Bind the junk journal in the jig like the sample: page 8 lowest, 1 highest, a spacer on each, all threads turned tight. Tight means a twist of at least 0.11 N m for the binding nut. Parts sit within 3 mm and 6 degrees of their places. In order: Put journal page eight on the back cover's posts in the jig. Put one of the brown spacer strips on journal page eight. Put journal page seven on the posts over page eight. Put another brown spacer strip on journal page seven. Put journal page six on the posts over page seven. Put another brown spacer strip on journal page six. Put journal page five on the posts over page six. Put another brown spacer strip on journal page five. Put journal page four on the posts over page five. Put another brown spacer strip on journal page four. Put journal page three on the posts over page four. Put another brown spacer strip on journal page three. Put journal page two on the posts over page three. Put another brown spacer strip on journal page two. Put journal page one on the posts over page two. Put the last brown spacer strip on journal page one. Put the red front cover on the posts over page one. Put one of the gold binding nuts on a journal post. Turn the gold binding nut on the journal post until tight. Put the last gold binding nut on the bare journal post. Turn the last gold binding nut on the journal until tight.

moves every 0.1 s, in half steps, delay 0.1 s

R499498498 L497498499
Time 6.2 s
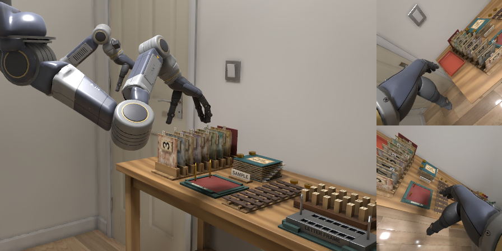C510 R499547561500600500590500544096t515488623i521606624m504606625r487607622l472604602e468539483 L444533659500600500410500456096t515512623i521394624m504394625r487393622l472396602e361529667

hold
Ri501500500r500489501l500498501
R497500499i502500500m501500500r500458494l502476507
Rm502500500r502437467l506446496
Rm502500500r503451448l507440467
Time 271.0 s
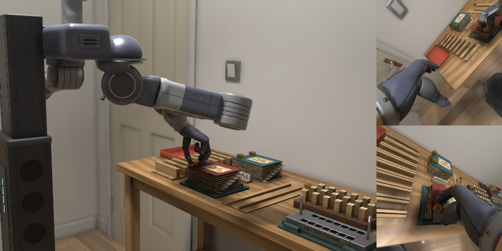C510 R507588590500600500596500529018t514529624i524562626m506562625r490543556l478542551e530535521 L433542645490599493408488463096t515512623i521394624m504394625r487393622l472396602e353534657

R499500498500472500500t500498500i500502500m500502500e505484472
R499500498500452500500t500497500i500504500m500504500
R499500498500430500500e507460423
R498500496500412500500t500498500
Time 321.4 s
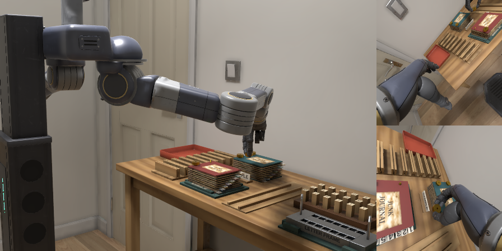C510 R550580595501600500500500600019t515529624i524563625m507563625r490542556l478542551e529532495 L433542645490599493408488463096t515512623i521394624m504394625r487393622l472396602e353534657

R384500528501468502500
R411502520501476502500
R446506512500484500500
R476508506
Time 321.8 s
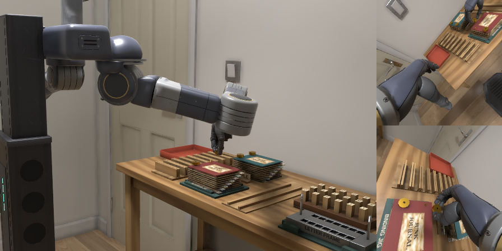C510 R526580601500600501478500598019t515529624i524563625m507563625r489543556l478542551e529534499 L433542645490599493408488463096t515512623i521394624m504394625r487393622l472396602e353534657

R494506500
R499504498501500502500
hold
hold
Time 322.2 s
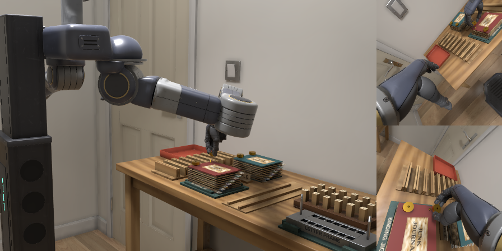C510 R523582602500600500474500597019t515529624i524563625m507563625r489543556l478542551e529535500 L433542645490599493408488463096t515512623i521394624m504394625r487393622l472396602e353534657

R499498498
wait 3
R494500496
R491500495e501492497
R490502496
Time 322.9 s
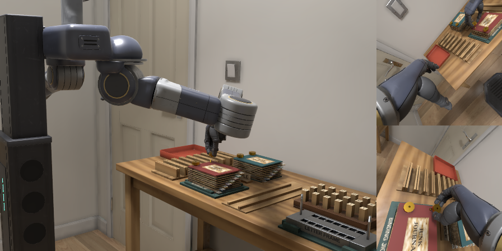C510 R522582602500600500475500597019t515529624i524563625m507563625r489543556l478542551e529535500 L433542645490599493408488463096t515512623i521394624m504394625r487393622l472396602e353534657

R490502496
R491504495
R497506497
R499506498
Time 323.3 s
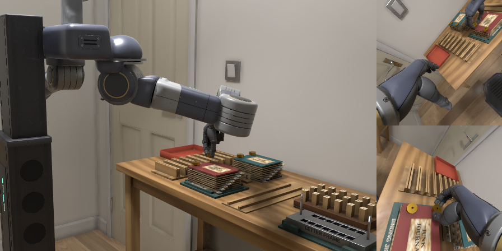C510 R521583601500600500475500597019t515529624i524563625m507563625r489543556l478542551e529534499 L433542645490599493408488463096t515512623i521394624m504394625r487393622l472396602e353534657

R499504498
R499504498
R499504498
R499504498
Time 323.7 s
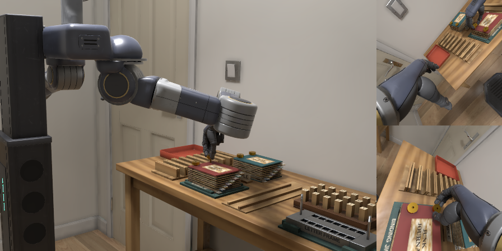C510 R521585601500600500475500597019t515529624i524563625m507563625r489543556l478542551e529535499 L433542645490599493408488463096t515512623i521394624m504394625r487393622l472396602e353534657

R499504498t502510497i499494498m499494497
R499504498
R499504498
hold
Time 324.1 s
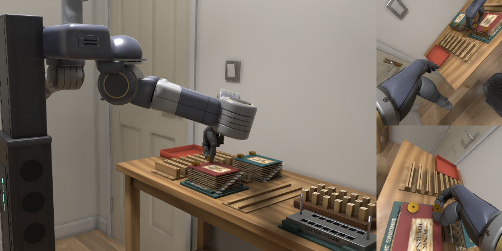C510 R521586601500600500475500597019t516528624i524562625m506562625r489543556l478542551e529536499 L433542645490599493408488463096t515512623i521394624m504394625r487393622l472396602e353534657

Rt500508498i499497499m500497499
hold
hold
R499502498500502500500
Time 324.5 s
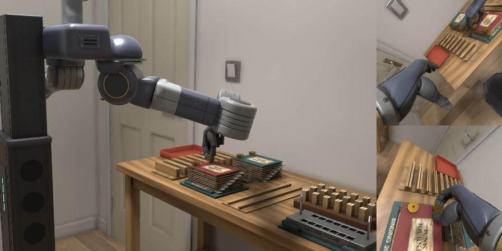C510 R521586601500600500475500597020t516528624i524563625m506562625r489543556l478542551e529536499 L433542645490599493408488463096t515512623i521394624m504394625r487393622l472396602e353534657

R499504498500506500500
R499502498500522500500
R498500496500540500500
R498502496500558500500e498502494
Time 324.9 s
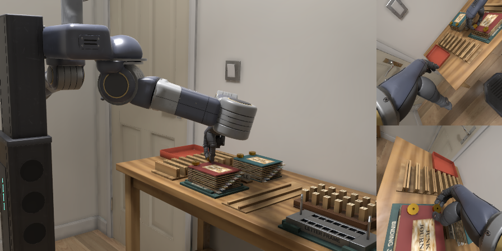C510 R521587601500600500491500600020t516529624i524563625m506563625r489543556l478542551e529535497 L433542645490599493408488463096t515512623i521394624m504394625r487393622l472396602e353534657

R498502496500570500500
R498500496500578500500i499495499m500495499
R499500498500584500500t501509498m500494498
R497500499500590500500t501510498i499494499m500493498
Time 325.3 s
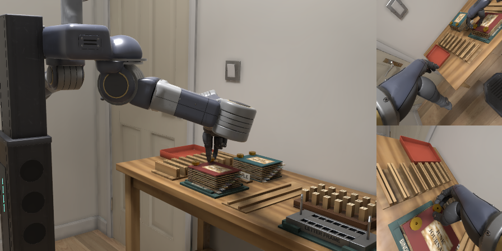C510 R521587601500600500539500592019t515529624i524563625m506563625r489543556l478542551e528537498 L433542645490599493408488463096t515512623i521394624m504394625r487393622l472396602e353534657

R497500499500592500500e499528579
R497500499498594501500m500494498
R498500496498594501500e490520600
R497502497497586499500
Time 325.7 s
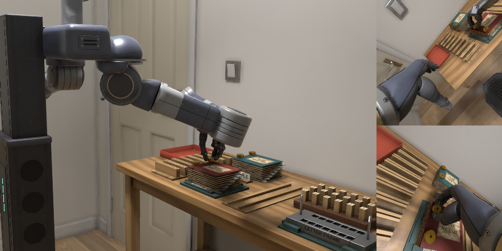C510 R521587601500600501589500545019t515529624i524563626m506563625r489543556l478542551e528544514 L433542645490599493408488463096t515512623i521394624m504394625r487393622l472396602e353534657

R497502497497572499500
R497500497500548500500
R497500497500522500500
Re499494509
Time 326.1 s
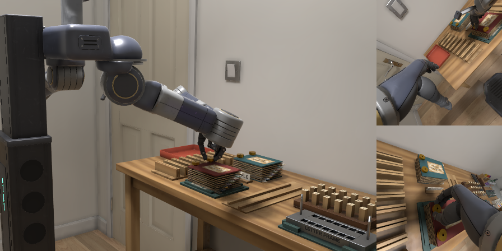C510 R521587601501600501600499500019t515529624i524563626m506563625r489543556l478542551e524548529 L433542645490599493408488463096t515512623i521394624m504394625r487393622l472396602e353534657

hold
hold
Rt501505499i499497499m500497499
R498502496501494502500t500499500i500499500m500499500
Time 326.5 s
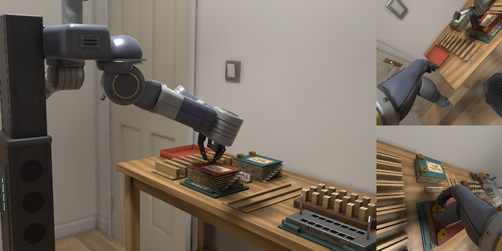C510 R521587601501600501600499500019t515529624i524563626m506563626r489543556l478542551e524547530 L433542645490599493408488463096t515512623i521394624m504394625r487393622l472396602e353534657

R498502496500484500500t500498500i500501500m500501500
R498502496498474501500t500497500i500503500m500503500
R499500498498452501500t500497500i500504500m500504500
R499498498500430500500t500499500e517482428
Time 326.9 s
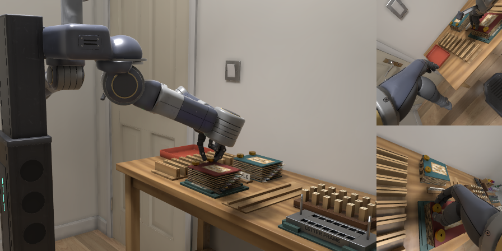C510 R521587601500600500599500516025t515526624i524566626m506566626r489543556l478542551e525547527 L433542645490599493408488463096t515512623i521394624m504394625r487393622l472396602e353534657

R498498496503412501500
R500500496501402502500i500501500m500501500r500498504l500498504e510474400
R501500497500402500500r500499503l500499503
R499498498502406499500i499500499r500498506l501498506e506454432
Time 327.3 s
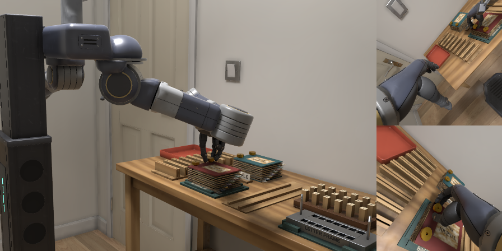C510 R520588601500600499560501580028t515526624i524568626m506568626r490542559l478540554e528541505 L433542645490599493408488463096t515512623i521394624m504394625r487393622l472396602e353534657

R499498498503412501500r500499504l501499504
R501498497501420502500r500500504l500500503
R502498499501424502500r500500502l500500502
R503496501503426501500r500500502
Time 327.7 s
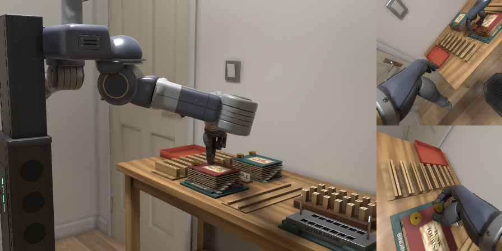C510 R520588601500600499501501600028t515526624i523568625m506568626r490541564l478539558e529533498 L433542645490599493408488463096t515512623i521394624m504394625r487393622l472396602e353534657

R502496499502426499500r500500502l501500501
R499500498502422499500l501500501
R497500499500412500500r500499501e504514555
R497500499500402500500
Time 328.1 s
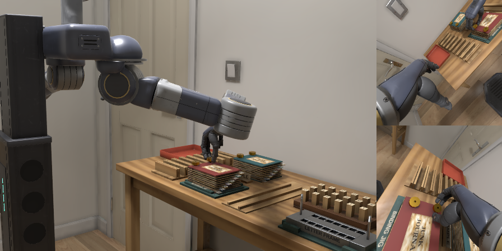C510 R521588601500600499444500583028t515526624i523568625m506568626r490541565l479539559e530537505 L433542645490599493408488463096t515512623i521394624m504394625r487393622l472396602e353534657

R499498498500398500500e505492594
R497500499500396500500
R499500498502394499500e495468611
R499500498500396500500
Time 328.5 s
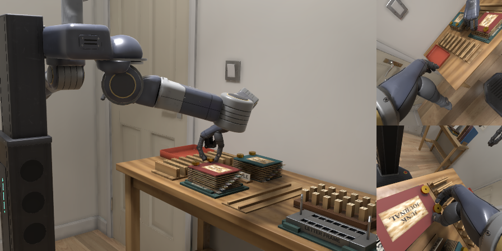C510 R521588601500600500402500518028t515525624i523568625m506568626r490540566l479539560e529533526 L433542645490599493408488463096t515512623i521394624m504394625r487393622l472396602e353534657

R499498498499414498500e481472595
R499498498499436498500
R500498496500464500500
hold
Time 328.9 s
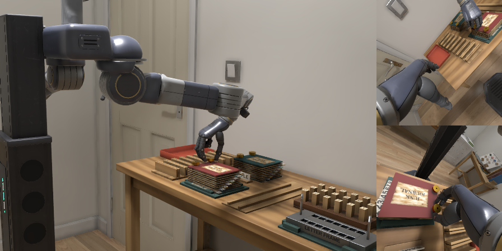C510 R520587602499600500404499471028t515525624i523568625m506568626r490540566l479539560e527529540 L433542645490599493408488463096t515512623i521394624m504394625r487393622l472396602e353534657

hold
hold
hold
hold
R499500498
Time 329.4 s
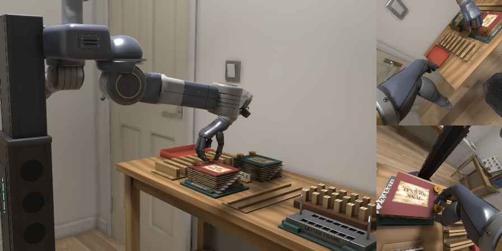C510 R521587601499600500405499469028t515525624i523568625m506568626r490540566l479539560e526529541 L433542645490599493408488463096t515512623i521394624m504394625r487393622l472396602e353534657

R501502497
hold
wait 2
Rt500505500i500497500m500494499
hold
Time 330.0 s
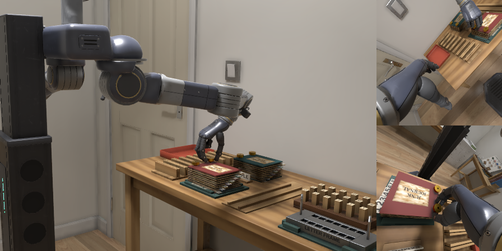C510 R521588601499600500405499469027t515526624i523568625m506568626r490540566l479539560e526529541 L433542645490599493408488463096t515512623i521394624m504394625r487393622l472396602e353534657

Rt500504500i500496500m500494499
Rt500499500i500496500m500501500
hold
Rt500503499i500501500m500498499
Rt501509498i500498499m500495499r500500499l500500499
Rt501510498r500500497l501500497
R498498496500510500500t500510498i499496499m500495498
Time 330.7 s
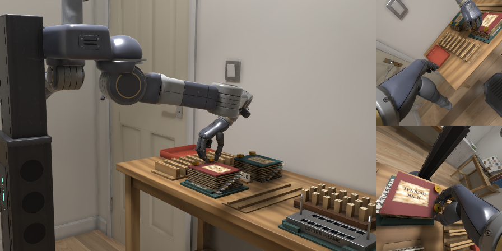C510 R521588601500600500405499469020t515529624i524564625m506564625r490540565l479539559e526529541 L433542645490599493408488463096t515512623i521394624m504394625r487393622l472396602e353534657

R498498496500528500500i499496499m500494498r500500497l501501497
R498500496502558499500r500500497e518510445
R498500496501590497500t501510497l500500498
R500500496500608500500r500500497l500500498e518520388
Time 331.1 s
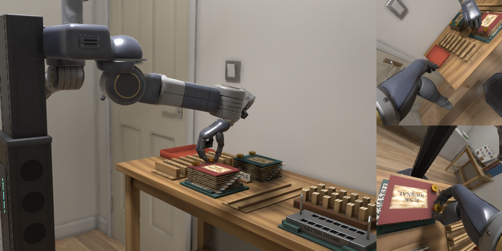C510 R521588601500600500400500492020t515529624i524563625m507564625r490540562l479540556e528531534 L433542645490599493408488463096t515512623i521394624m504394625r487393622l472396602e353534657

R501500497501614502500t502511497l500500498
R501500497500612500500t502513497i499496499m499493497r500501497l500501498e501512389
R499498498502608499500t502514497i499495499m499492497l500501498e499490405
R499498498502598499500e503446431
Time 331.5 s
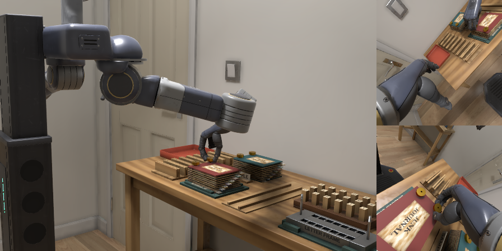C510 R521588601500600499428501569019t515529624i524563625m507564625r490540558l478540553e530534510 L433542645490599493408488463096t515512623i521394624m504394625r487393622l472396602e353534657

R499498498503576501500i499494498r500501499l500501499e508406462
R499500498500560500500t502513496l500501499e508404492
R499500498500556500500e502418504
R499498498500556500500r500501499
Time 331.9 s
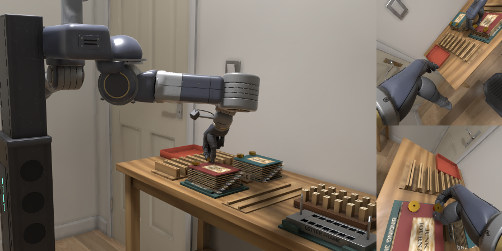C510 R521588601500600499485501599019t515530624i523563625m506564625r490542557l478542551e532514501 L433542645490599493408488463096t515512623i521394624m504394625r487393622l472396602e353534657

R499498498500556500500e500464515
R499500498501556502500
R497500499501556502500
R497498499500560500500
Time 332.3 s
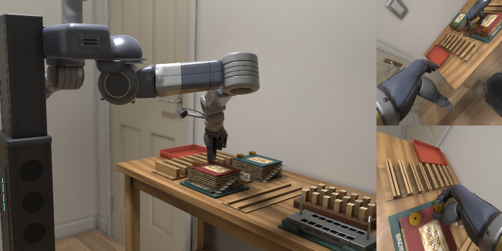C510 R521588601500600500522500598019t515530624i523563625m506564625r490542556l478542551e532509503 L433542645490599493408488463096t515512623i521394624m504394625r487393622l472396602e353534657

R499498498500576500500e506530539
R499498498500592500500
R499498498500604500500e500534591
R500498500499610498500
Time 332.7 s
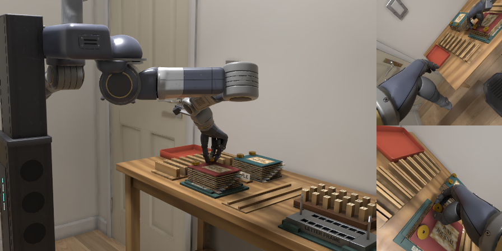C510 R521588601499600500570500571019t515530624i523563625m506564625r490542556l478542551e533516511 L433542645490599493408488463096t515512623i521394624m504394625r487393622l472396602e353534657

R499498498499598498500e486530599
R499498498500576500500
R498498496498546501500
R498498496498520501500
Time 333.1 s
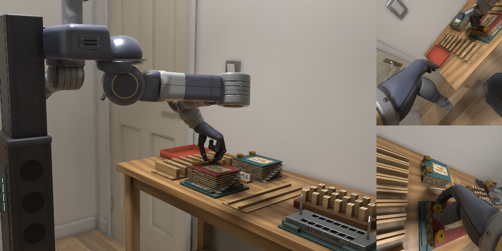C510 R521588601500600501600500508019t515529624i523563625m506564625r490542556l478542551e530522530 L433542645490599493408488463096t515512623i521394624m504394625r487393622l472396602e353534657

hold
hold
Rt500513496i499495499r500501500
Rt500512497i500496499m500493497
R499498498500498500500t500505499i500498500m500497499
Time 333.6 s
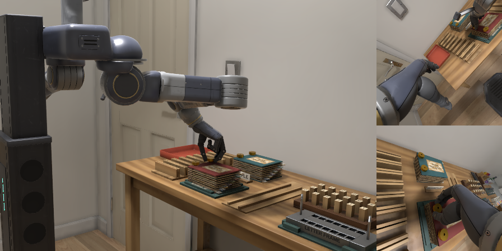C510 R521588601500600500600500499019t515530624i523563625m506564625r490543556l478542551e530523533 L433542645490599493408488463096t515512623i521394624m504394625r487393622l472396602e353534657

R499498498500496500500t500499500i500500499m500501500r500499500
R498498496500488500500t500498500i500502500m500502500
R498498496500478500500t500497500i500503500m500503500
R499500498500460500500e509482466
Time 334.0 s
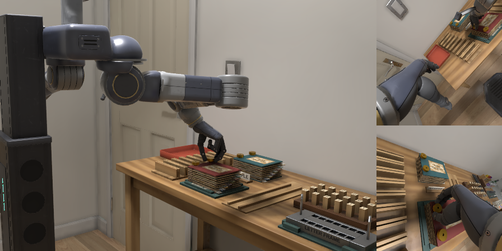C510 R521588601500600500600500506023t515527624i524565625m506566626r490542556l478542551e530523532 L433542645490599493408488463096t515512623i521394624m504394625r487393622l472396602e353534657

R501500497500438500500m500502500r500500501l500500501
R500498496500418500500r500499504l501498504e513472418
R498498496503402501500i500501500l500499503
R498498496503400501500r500499507l501499505e500470409
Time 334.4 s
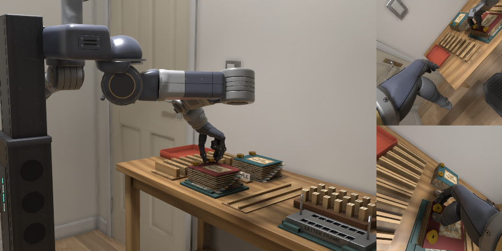C510 R521588601500600499583500555027t515526624i524567625m506568626r490541559l478540553e532518520 L433542645490599493408488463096t515512623i521394624m504394625r487393622l472396602e353534657

R498500496500404500500i500501500l500500503
R499500498500416500500r500499504l500500503e494442459
R502498499503434501500r500500502
R502496499503444501500l500500501
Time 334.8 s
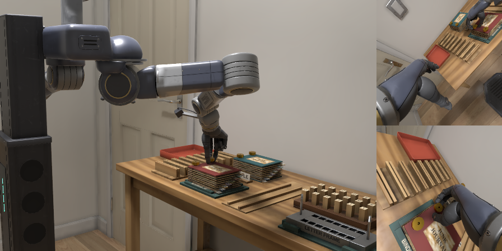C510 R521588601500600499530501595027t515526624i524568625m506568626r490540565l478540557e532509505 L433542645490599493408488463096t515512623i521394624m504394625r487393622l472396602e353534657

R502496499501448502500l501499502
R502498499500448500500e502524490
R499500498500446500500
R497500499500444500500e504566494
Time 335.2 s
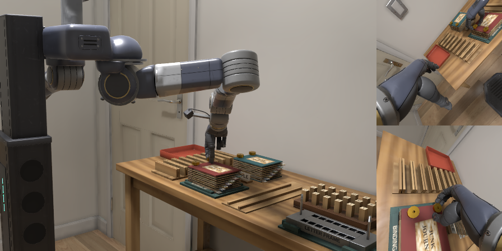C510 R521588601500600499490501600027t515526624i524568625m506568626r490540566l479539559e531508503 L433542645490599493408488463096t515512623i521394624m504394625r487393622l472396602e353534657

R497498499502442499500
R497498499502430499500e502556525
R497500499500412500500
R499500498500402500500e501538580
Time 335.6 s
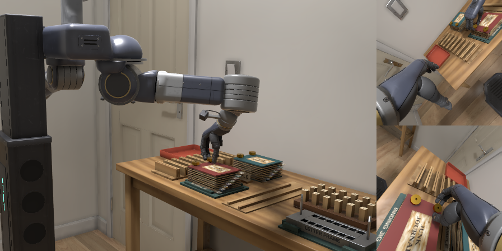C510 R521588601500600500436500577028t515526624i524568625m506568626r490540566l479539560e532524508 L433542644490599493408488463096t515512623i521394624m504394625r487393622l472396602e353534657

R499500498500396500500
R499498498499394498500e491500612
R497500499499394498500
R499498498499404498500e476490602
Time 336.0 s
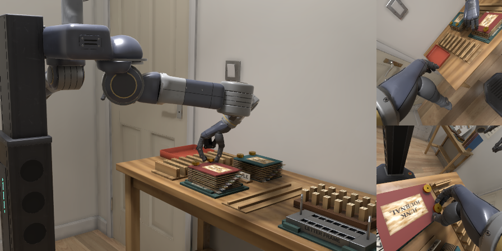C510 R521588601500600500400500509028t515526624i524568625m506568626r490540566l479539560e530526530 L433542645490599493408488463096t515512623i521394624m504394625r487393622l472396602e353534657

R498498496499424498500
R500498496499450498500
R500500496499478498500
hold
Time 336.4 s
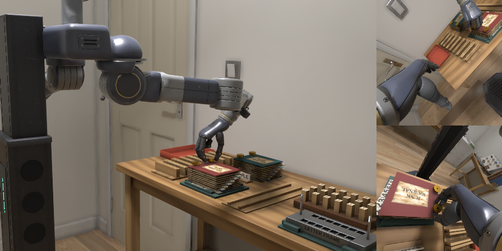C510 R521588601500600500405500470028t515525624i524568625m506568626r490540566l479539560e527525540 L433542645490599493408488463096t515512623i521394624m504394625r487393622l472396602e353534657

R501498497500500500500
R499498498
hold
Rt500506500i500496501m500494500
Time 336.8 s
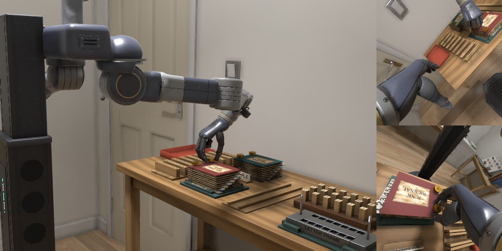C510 R521588601500600500405500469028t515525624i524568625m506568626r490540566l479539560e526525541 L433542645490599493408488463096t515512623i521394624m504394625r487393622l472396602e353534657

hold
Rt500501500i500495500m500494500
Ri500493499
Rt500503499i500498499m500498499
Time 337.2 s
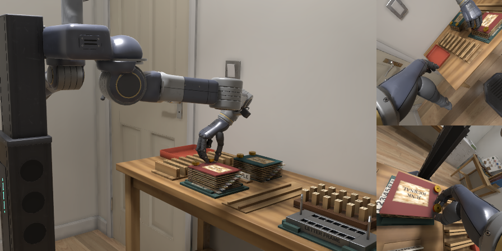C510 R521588601500600500405500469022t515526625i524563626m506563626r490540566l479539560e527525541 L433542645490599493408488463096t515512623i521394624m504394625r487393622l472396602e353534657

Rt501510498i499497499m500497498l500500499
Rt501515496i499495498m500495497r500500497l500500497
Rt502515496i499494498m500494497
R498498496500510500500i499493498r500500497l501500497e503492492
R498498496500528500500r500500497l501501498
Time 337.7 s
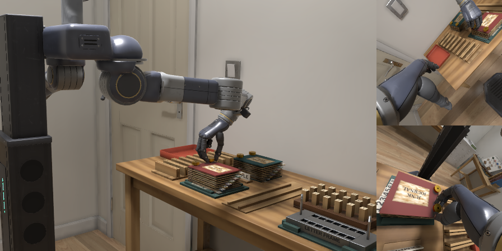C510 R521588601500600500405500469019t514529624i524563625m506562625r491540563l479539557e526525541 L433542645490599493408488463096t515512623i521394624m504394625r487393622l472396602e353534657

R498500496500558500500t502514496m500494498l501501498
R498500496502590499500r499500497l500500498e525512409
R500500496502608499500t502515496m499493498l500500498
R500500496500614500500i498492498r500501497l500500498e513502382
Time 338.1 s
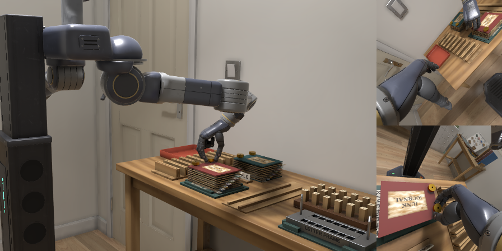C510 R521588601501600500402501522019t514529624i524563625m507562625r490540560l479540554e531526522 L433542645490599493408488463096t515512623i521394624m504394625r487393622l472396602e353534657

R498500496500610500500t503515496l500501498
R499500498502602499500r500501498e500474413
R499500498503592501500e499448442
R498500496503574501500e498432470
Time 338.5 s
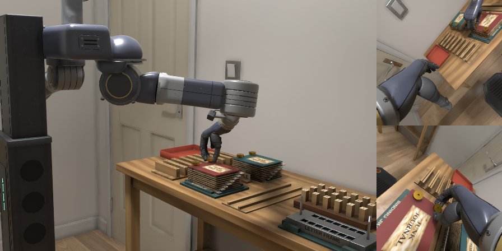C510 R521588601500600499441501581018t514529624i523563626m506562625r490541557l479541552e532524507 L433542645490599493408488463096t515512623i521394624m504394625r487393622l472396602e353534657

R498500496500558500500r500501499l500501499
R499500498499550498500
R499500498499548498500e492416527
R498500496500548500500
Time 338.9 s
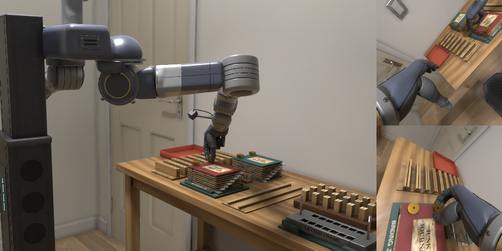C510 R521588601500600500486500599018t515529624i523563626m506562625r490542556l478542551e531508503 L433542645490599493408488463096t515512623i521394624m504394625r487393622l472396602e353534657

R498500496501544502500e490450528
R497500497500542500500e502504504
R497500497500544500500e511544489
R499500498500544500500e513564490
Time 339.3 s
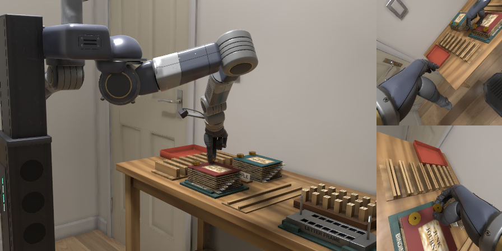C510 R521588601500600500523500597018t514529624i523563626m506562626r490542556l478542551e530501507 L433542645490599493408488463096t515512623i521394624m504394625r487393622l472396602e353534657

R499500498500548500500
R499500498500568500500
R499500498500590500500e506542560
R502500499500604500500
